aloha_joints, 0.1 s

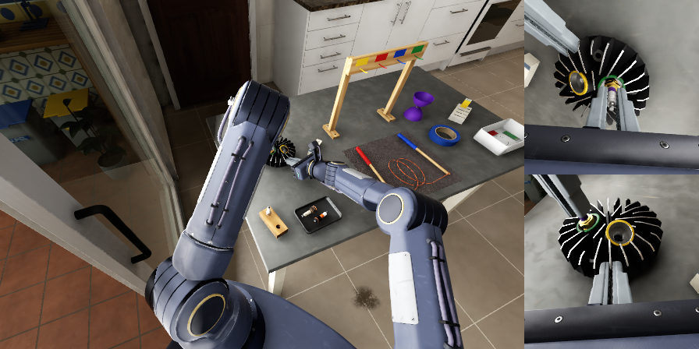R joints -22 89 4 49 72 25 64, 638 262 831, 31 83 -47, 94 -35 0, 3. L joints -9 57 -50 73 46 47 -13, 628 347 876, 29 -10 -95, -53 81 -25, 10. Torso joints 523. Camera 46 34 1532, 54 32 -78, 51 -86 -1
[-0.152, 0.998, -0.874, 1.266, 0.803, 0.828, -0.222, 0.09, -0.380, 1.552, 0.069, 0.848, 1.256, 0.439, 1.117, 0.02, 0.523]

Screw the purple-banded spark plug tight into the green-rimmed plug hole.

[-0.102, 0.956, -0.763, 1.263, 0.685, 0.788, -0.713, 0.00, -0.381, 1.551, 0.067, 0.849, 1.255, 0.439, 1.120, 0.00, 0.523]
